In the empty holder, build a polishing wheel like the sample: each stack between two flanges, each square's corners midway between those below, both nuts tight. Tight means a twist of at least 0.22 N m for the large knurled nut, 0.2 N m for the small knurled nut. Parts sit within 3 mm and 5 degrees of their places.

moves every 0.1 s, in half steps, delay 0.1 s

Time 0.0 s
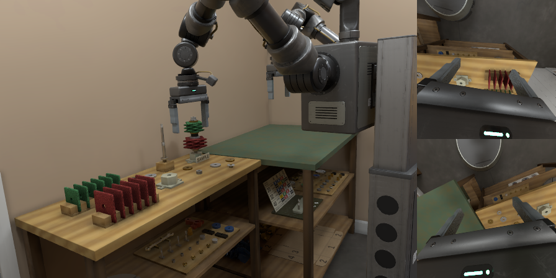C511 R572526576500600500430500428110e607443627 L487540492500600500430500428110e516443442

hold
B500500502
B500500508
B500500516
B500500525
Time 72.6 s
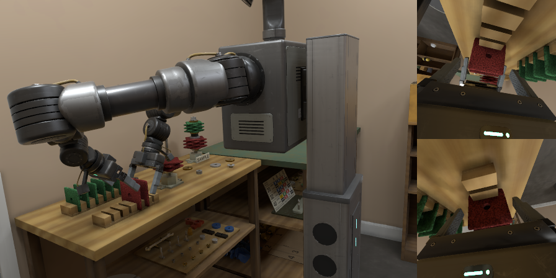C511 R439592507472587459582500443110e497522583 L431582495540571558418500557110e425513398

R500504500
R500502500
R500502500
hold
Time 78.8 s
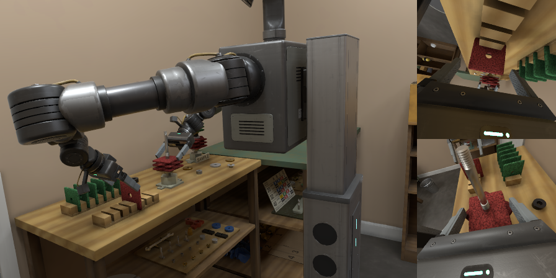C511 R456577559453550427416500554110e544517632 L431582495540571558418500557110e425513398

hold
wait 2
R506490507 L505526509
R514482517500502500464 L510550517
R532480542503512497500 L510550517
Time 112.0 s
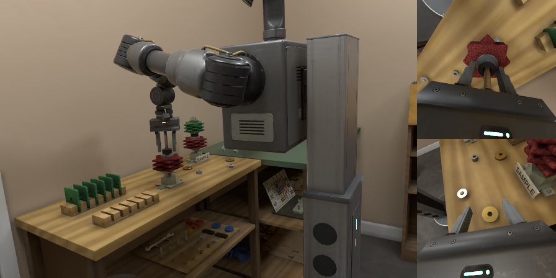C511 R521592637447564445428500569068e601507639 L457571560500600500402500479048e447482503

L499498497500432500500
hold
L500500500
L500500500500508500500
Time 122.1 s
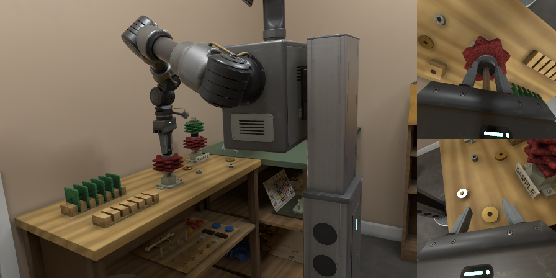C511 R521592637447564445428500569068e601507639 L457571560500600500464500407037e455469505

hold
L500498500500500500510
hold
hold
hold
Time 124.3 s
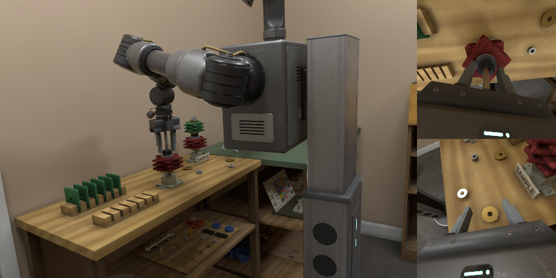C511 R522592637447564445428500569068e601507639 L457571560500600500576500566047e447481503

L498498499500382500500e500500500
L500498500500384500500e501504503
L500498500500382500500e503500503
L500500500500384500500e502498501
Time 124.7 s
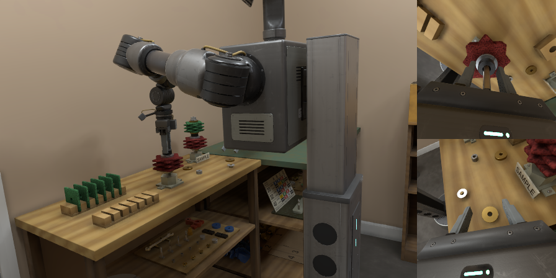C511 R521592637447564445428500569068e601507639 L457571560500600500487500599047e447481503

L501500498500384500500e500500500
L501500498500384500500e500500500
L500500500500382500500e502498501
L500500500500382500500e500500500
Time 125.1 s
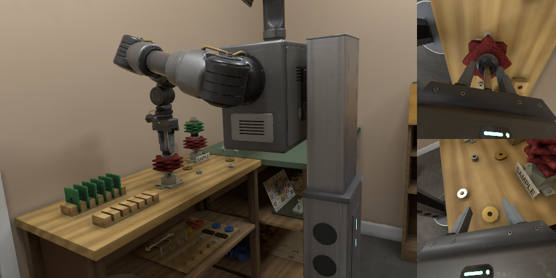C511 R521592637447564445428500569068e601507639 L457571560500600500422500563047e447481503

L500498500500384500500e500500500
L500498500500384500500e498504499
L500500500500384500500
L498500499500408500485e493508495
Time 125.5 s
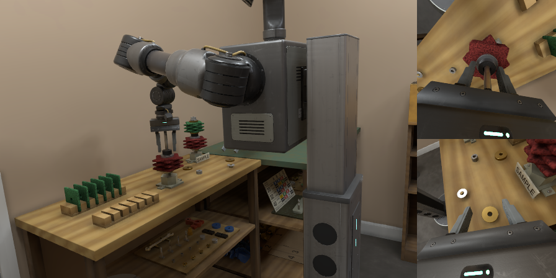C511 R521592637447564445428500569068e601507639 L457571560500600500402500480047e447482503

L499500497501454498500
hold
hold
hold
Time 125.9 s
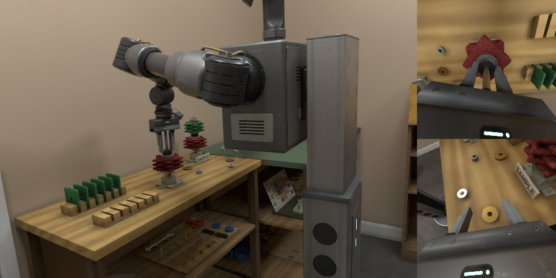C511 R521592637447564445428500569068e601507639 L457571560500600500419500441037e446483502

hold
L502500501500528500500
L502500501500574500500
L502500501500604500500e513470501
L500500500500616500500
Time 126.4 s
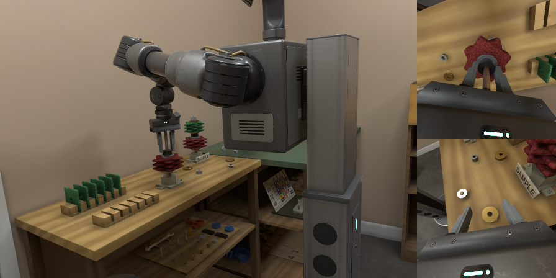C511 R521592637447564445428500569068e601507639 L457571560500600500404500474037e447480503

L500500500500618500500
L502500501500618500500
L502500501500616500500e520470504
L503500499502616501500
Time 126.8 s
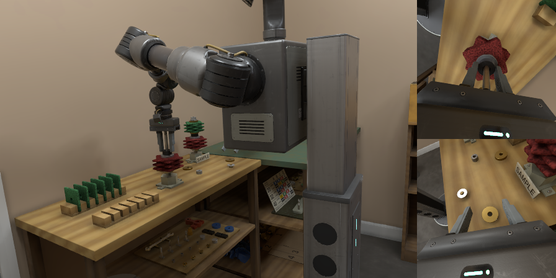C511 R521592637447564445428500569068e601507639 L457571560500600500412500548037e450476503

L503500499502616501500e510484502
L500500500500618500500e504496502
L500500500500618500500e504496502
L500500500500618500500e502498501
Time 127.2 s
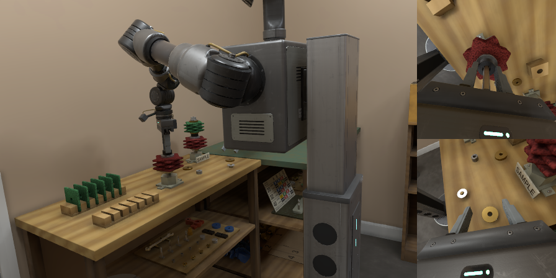C511 R521592637447564445428500569068e601507639 L457571560500600500491500600037e452471504

L502500501502616501500e498502499
L502500501502616501500e498502499
L502500501501618498500e499498497
L500500500501620498500e496500498
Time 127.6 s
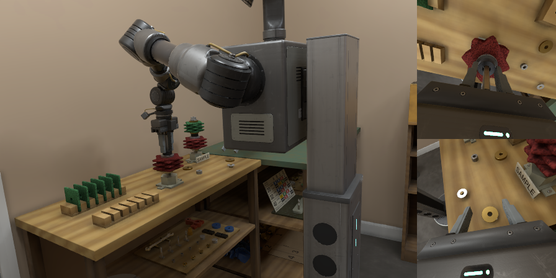C511 R521592637447564445428500569068e601507639 L457571560499600499571501571037e453471504

L502500501501618498500e493506497
L502500501501616498500e494504498
L500500500501616498500e499498497
L501500498501618498500e497500497
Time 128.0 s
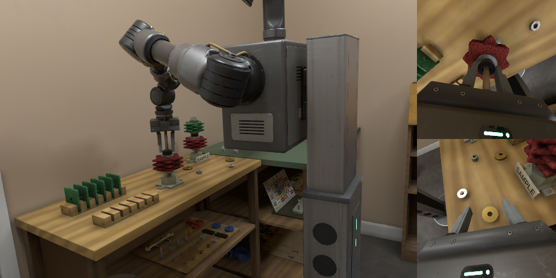C511 R521592637447564445428500569068e601507639 L457571560499600499600501502037e453472504

L503500499501618498500e497500497
L503500499501618498500e500498500
L503500499499618497500e500500500
L501500498498618499500e497506501
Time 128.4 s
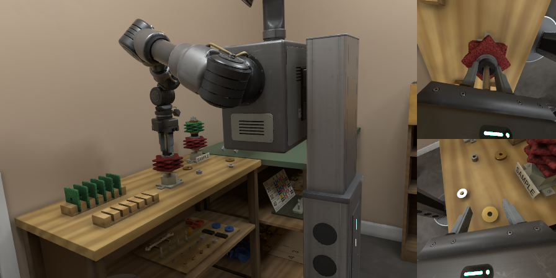C511 R521592637447564445428500569068e601507639 L457571560499600500565500424037e453471504

L501500498500616500500
L501500498500618500500
L502500501500590500500
L500500500498544499500
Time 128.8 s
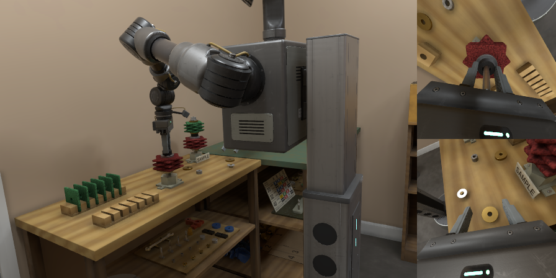C511 R521592637447564445428500569068e601507639 L457571560500600500483500402037e454469504

hold
hold
L501500498500498500511
hold
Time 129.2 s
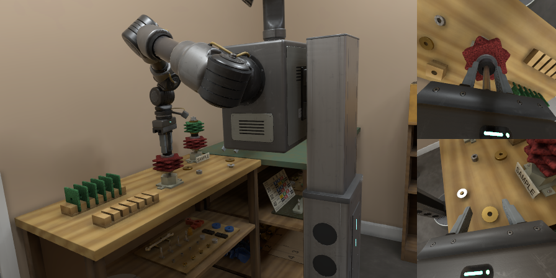C511 R521592637447564445428500569068e601507639 L457571560500600500464500407037e455468505

L500500500500500500500
hold
L500500500500492500500
L500500500500452500500
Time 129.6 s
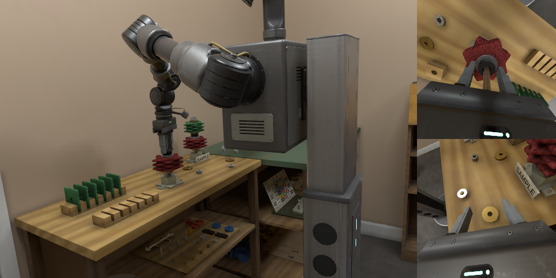C511 R521592637447564445428500569068e601507639 L457571560500600500464500407048e455468505

L500500500500408500500
L499500497500388500500
L499498497500382500500
L500500500500384500500
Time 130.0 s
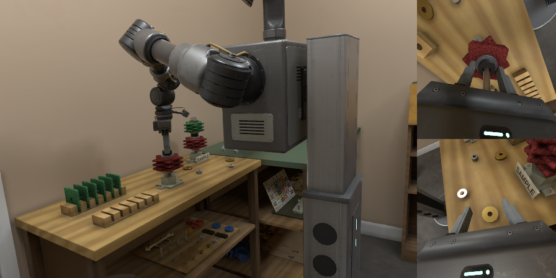C511 R521592637447564445428500569068e601507639 L457571560500600500521500402048e452472504

L500500500500382500500
L500500500500384500500
L500500500500386500500
L500500500500382500500
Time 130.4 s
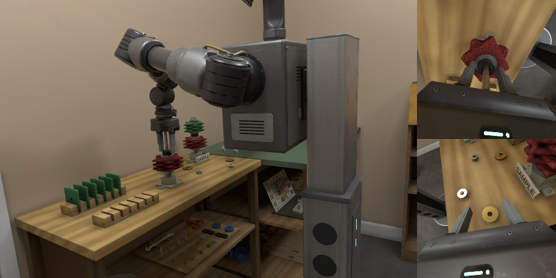C511 R521592637447564445428500569068e601507639 L457571560500600500588500453048e448478503

L499498497500384500500e496510500
L501500498500384500500e504494502
L500500500500384500500
L502498501500384500500e503500503
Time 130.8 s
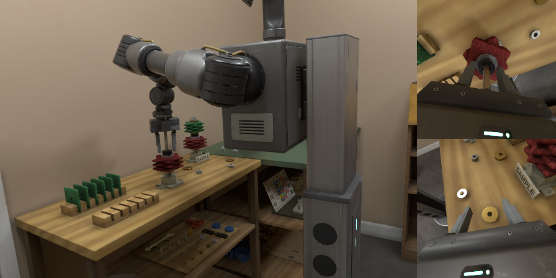C511 R521592637447564445428500569068e601507639 L457571560500600500588500548048e446482503

L500498500500382500500e502496501
L499500497500384500500e500498500
L501500498500384500500e502498501
L500498500500384500500e500500500
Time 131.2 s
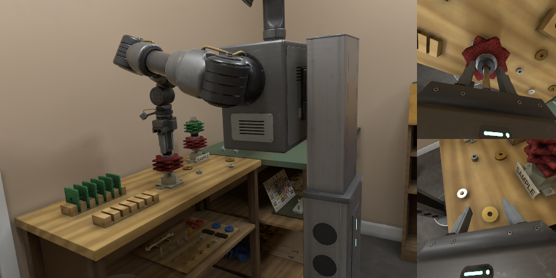C511 R521592637447564445428500569068e601507639 L457571560500600500530500596048e446482502

L500498500500382500500e500500500
L500500500500382500500e502496501
L500500500500384500500e501504503
L500500500500384500500e500500500
